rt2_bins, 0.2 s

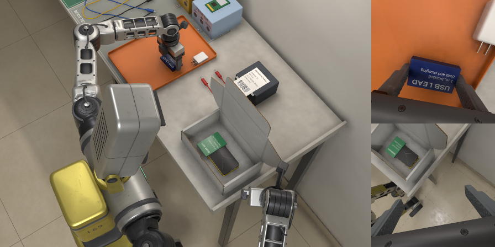R 388 -226 249, 22 36 -91, 84 -54 0, 110. L 436 460 18, 0 0 -100, 19 -98 0, 79. Base. Camera -2 -502 1450, 22 42 -88, 88 -47 0

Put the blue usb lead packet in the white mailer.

0 128 128 128 128 128 128 0 128 127 155 128 128 128 78 128 128 128
